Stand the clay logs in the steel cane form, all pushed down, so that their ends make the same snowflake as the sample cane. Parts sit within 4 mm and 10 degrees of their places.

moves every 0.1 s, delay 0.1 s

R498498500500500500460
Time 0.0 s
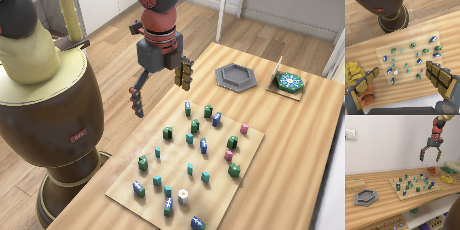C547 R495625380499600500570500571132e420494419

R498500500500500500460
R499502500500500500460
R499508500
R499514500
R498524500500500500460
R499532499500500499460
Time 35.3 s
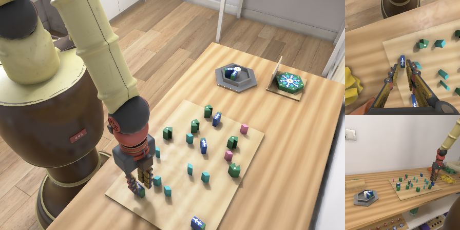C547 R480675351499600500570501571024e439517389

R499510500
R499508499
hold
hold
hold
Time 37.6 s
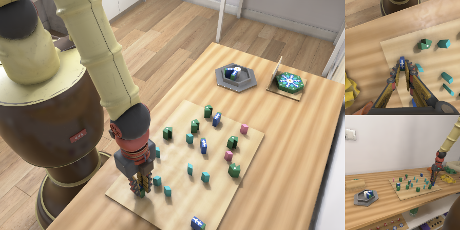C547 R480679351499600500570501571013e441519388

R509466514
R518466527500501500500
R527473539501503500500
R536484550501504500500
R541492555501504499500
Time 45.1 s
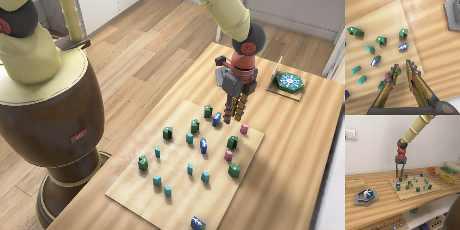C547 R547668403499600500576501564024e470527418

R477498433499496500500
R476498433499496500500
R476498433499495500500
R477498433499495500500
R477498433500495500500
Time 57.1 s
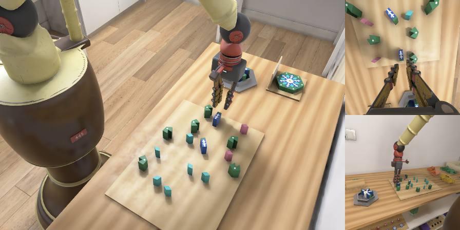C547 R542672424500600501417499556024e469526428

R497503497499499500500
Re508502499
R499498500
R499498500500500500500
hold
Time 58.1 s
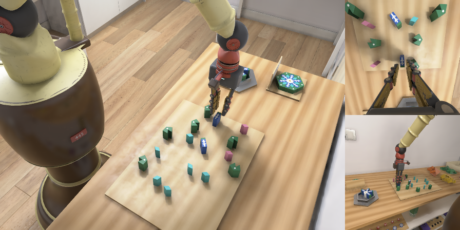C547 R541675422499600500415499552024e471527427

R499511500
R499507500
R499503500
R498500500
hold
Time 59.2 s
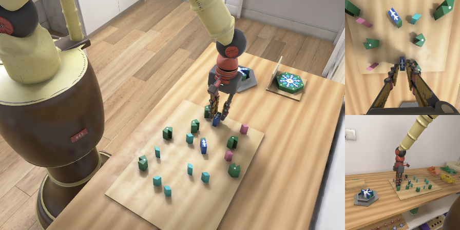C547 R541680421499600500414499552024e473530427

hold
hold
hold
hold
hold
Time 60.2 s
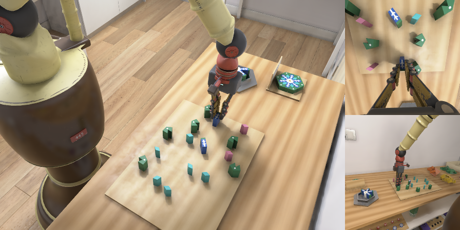C547 R541680421499600500414499551013e473530427

R502475509
R506469518
R513467532
R518471545
R522481555
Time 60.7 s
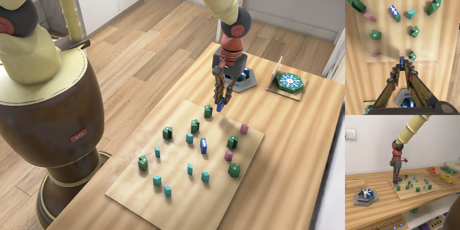C547 R545668431499600500414500552013e469524431

R525488560500499500500
R525496561
R525497562
R524498562501499499500
R524498561
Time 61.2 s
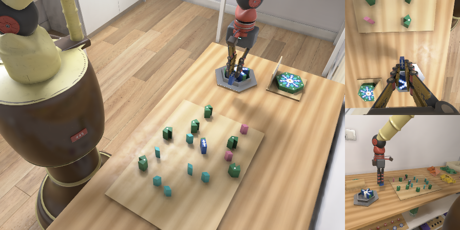C547 R558664461498600499414499551013e475529446

R524499559
R522501555501499500500
R518504546
R513506534
R507506519
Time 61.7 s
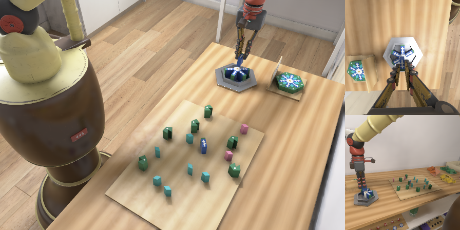C547 R570666488498600499413499549013e482542460

R502503508
R499500502
hold
hold
R499499500
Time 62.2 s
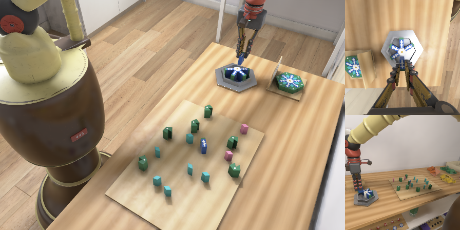C547 R571667491499600500413499549013e484546463

hold
R499499499
R499501499501501499500
R498503499
R498504500
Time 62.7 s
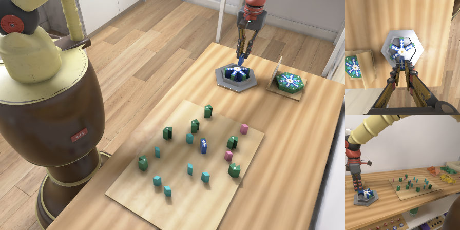C547 R571669491499600500413499550013e484546463

R498505500
R498507500
R498508499
R498507498
R498507498
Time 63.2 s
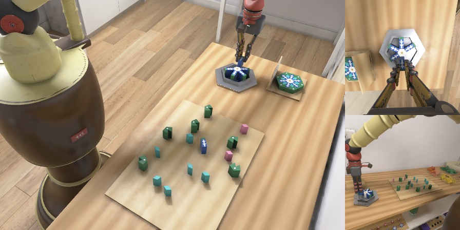C547 R571673491499600500413499550013e485548463

R498507499
R498507500
R499507500
R499506500
R499506500
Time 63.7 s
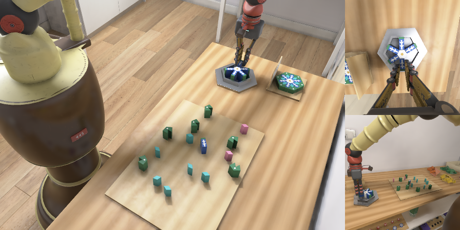C547 R571677491499600500413499550013e486550463

R498504500
R498502500
R498500500
R499499500
hold
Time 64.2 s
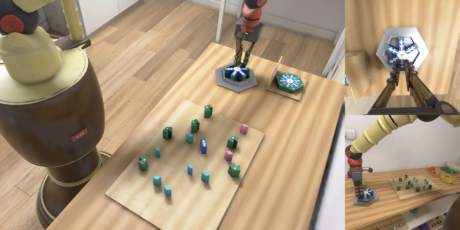C547 R571680491499600500413499550013e486552464

hold
R499498500500500500510
hold
hold
hold
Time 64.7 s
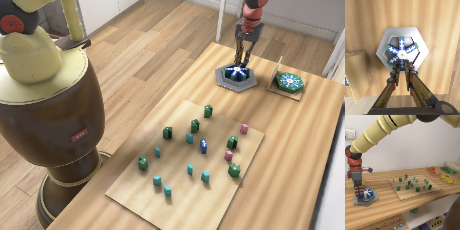C547 R571680491499600500414499550014e487553464

hold
hold
R498498500
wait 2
R498492500
R498485499
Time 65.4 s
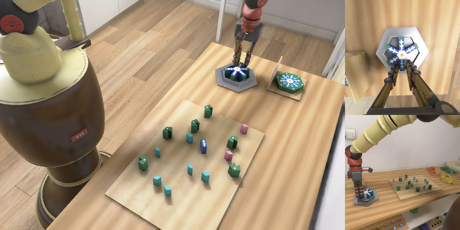C547 R571680491499600500413499550024e487552464

R498476498
R497472495
R493474486500498500500
R487481475500495500500
R481490460500493500500
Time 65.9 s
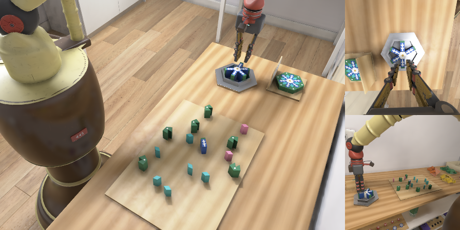C547 R569669487499600500413499549024e484545462

R476495449500491500500
R473498440500490500500
R472498438499489500500
R472498438499489500500
R471498438499488500500
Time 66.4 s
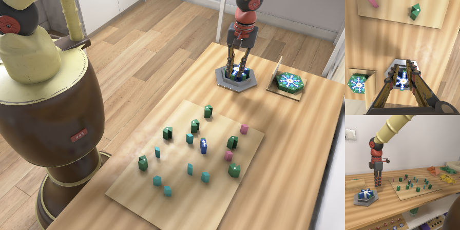C547 R557668460500600501406500533024e477533448

R471498437499489501500
R471498437499489501500
R471499437499489501500
R471498437499489500500
R471498437499489500500
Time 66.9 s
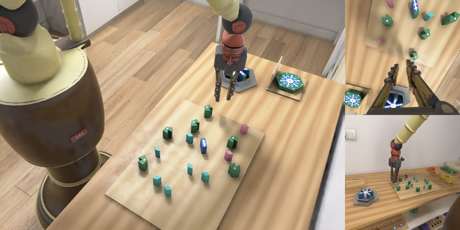C547 R543668429499600501401499514024e469524432

R472499438499489500500
R473502439499489500500
R474505442499489501500
R478509452499491501500
R484511465498494500500
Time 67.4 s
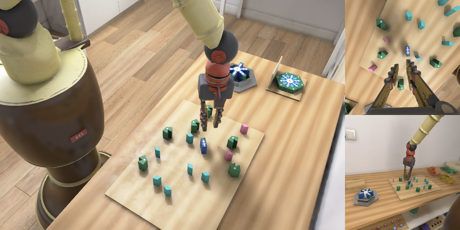C547 R530670399499600502400500495024e462521417

R490511480498497500500
R494508490499498500500
hold
hold
hold
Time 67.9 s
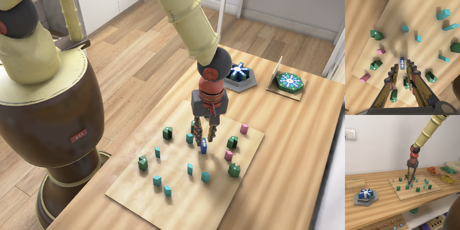C547 R526674391499600501400499490024e462523411

R499498500
hold
R499499500
R499501500
R498504500
R498508500
R499508500
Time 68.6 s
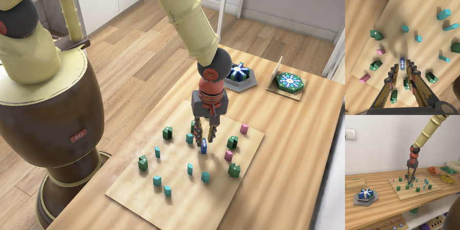C547 R526675391499600501400499490024e463524411

R499507500
R499504500
hold
hold
hold
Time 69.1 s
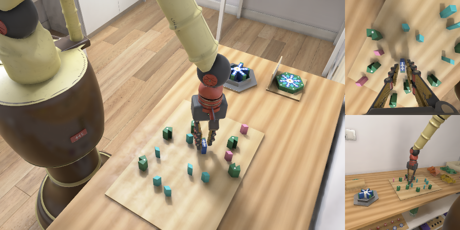C547 R526679391499600501400499490024e465526410

R498498500500500500476
hold
hold
hold
hold
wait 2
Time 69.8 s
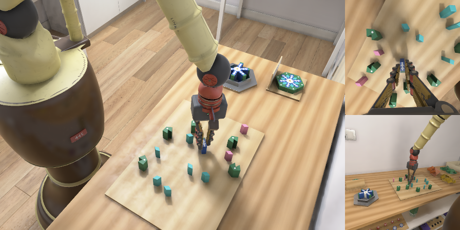C547 R526679391499600500400499490014e464526410

hold
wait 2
R499498500
hold
hold
R499492501
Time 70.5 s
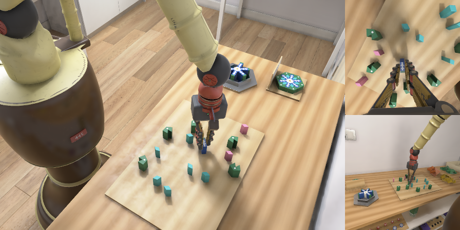C547 R526679391499600501400499490013e465526410

R500485503
R502475510500499500500
R505469519500497500500
R511467534500495500500
R515471547500494500500
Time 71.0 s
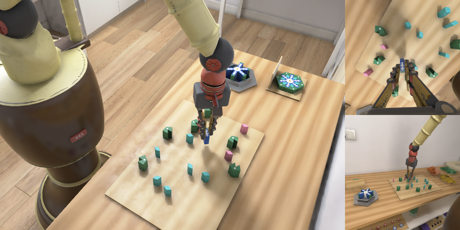C547 R528669396500600500401500488013e461521414

R519481557500493500500
R521489562501493500500
R521496564501492501500
R522497564501492500500
R521498564501492499500
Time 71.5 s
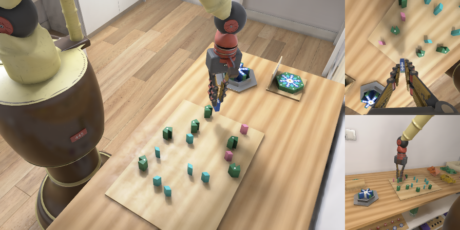C547 R539663426498600499403498475013e463519428

R520499564501492499500
R521499564501492499500
R521499564501492500500
R522498564501492500500
R522499563501492499500
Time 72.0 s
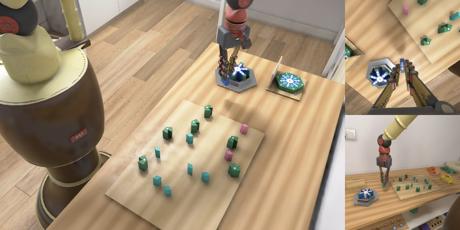C547 R550662458499600499407498462013e469525444

R521500562501492499500
R518501558501493499500
R515503548501494499500
R511506535501495499500
R506506520
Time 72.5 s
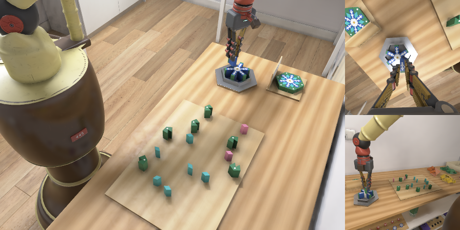C547 R560664486499600499413499451013e476534459

R503504509
hold
hold
hold
hold
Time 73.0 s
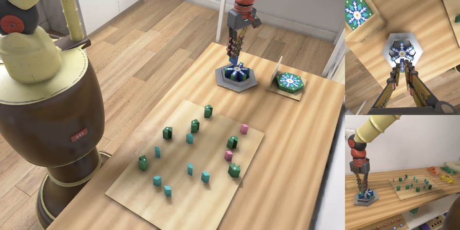C547 R562666489500600500413500450013e478538462

R499501500500500501500
R498504500499501501500
R498506500
R498505500
R499505500
R499506499
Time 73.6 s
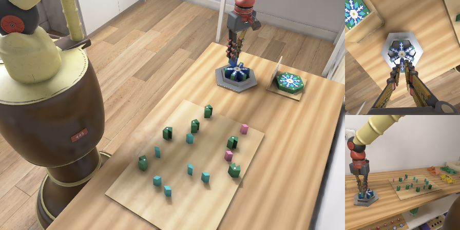C547 R562669490498600499413498451013e479540463

R499508499
R499508498
R499508499
R499506499
R499505500
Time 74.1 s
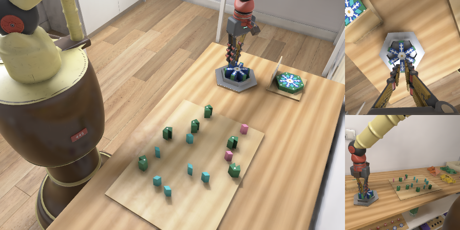C547 R562674489498600499413498451013e481543463

R498503501
R498501501
hold
hold
R499498499500500500510
hold
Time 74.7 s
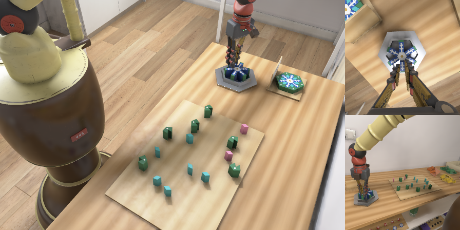C547 R562676489499600499413498451013e481544463

hold
hold
hold
hold
hold
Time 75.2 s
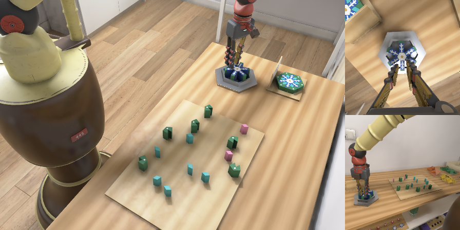C547 R562676489498600499413498451024e481544463

hold
R497492499
R495486495
R489480486500501500500
R481479475500502500500
R472483461500503500500
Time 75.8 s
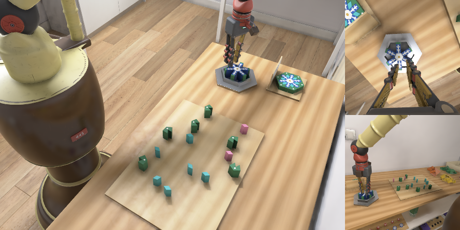C547 R559671486498600499413498451024e479540461

R465490451500504500500
R461496445500504500500
R460498444500504500500
R460499443500504501500
R460499443500505501500
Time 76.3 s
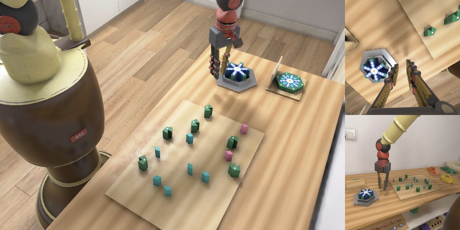C547 R544668463500600500410500456024e468525449

R460498443499505501500
R458498442499505501500
R459498442499504500500
R459499442499504500500
R459499442499505501500
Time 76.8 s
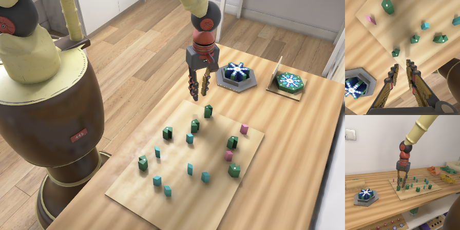C547 R522668432500600501406500465024e457516434

R460499442499505501500
R460499442499505501500
R459499442499504500500
R460501443499504500500
R462505446499504501500
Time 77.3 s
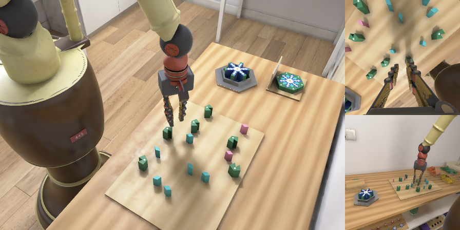C547 R502668403500600501404500472024e446511420

R469509456499504501500
R477512466
R486511480
R492508490499501501500
R497504497
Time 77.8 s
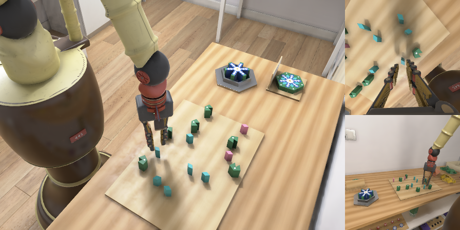C547 R489673386500600502403500476024e442512408

hold
hold
Re507497498
hold
hold
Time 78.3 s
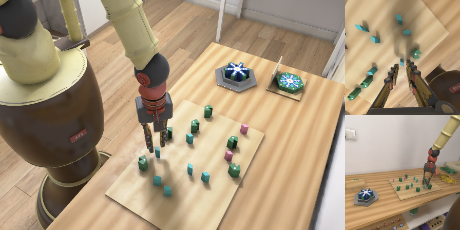C547 R489674385499600501403499477024e443513408

hold
R499500500
R500502500
R500505500
R499506500500500499500
R498506500
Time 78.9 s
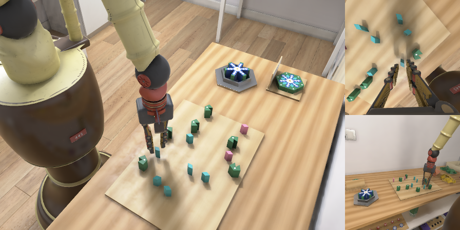C547 R490675385499600501403499477024e445514407

R498504500
R499502500
Re506502498
hold
hold
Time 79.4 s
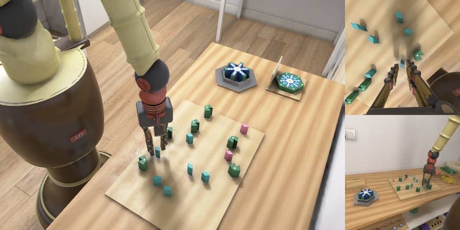C547 R490678385500600501403500477024e446515406

hold
hold
R499498500500500500476
hold
hold
hold
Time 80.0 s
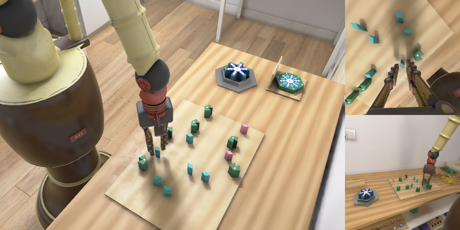C547 R490678385499600501403500477021e447515406

hold
hold
hold
hold
hold
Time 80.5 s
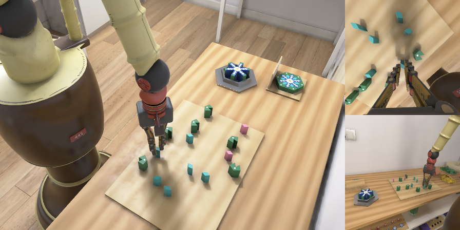C547 R490678385499600501403500477012e447515406

hold
R499492501
R500485503
R505475508500502500500
R512469516500504500500
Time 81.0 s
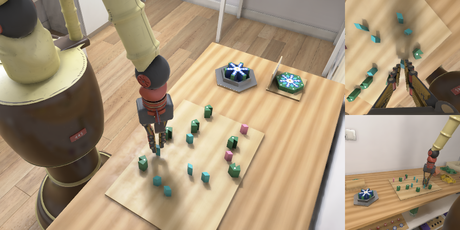C547 R490675386499600501403500477011e445513407

R522467527500507500500
R530472538501509500500
R538481546501511500500
R542490550501511500500
R543496552501512500500
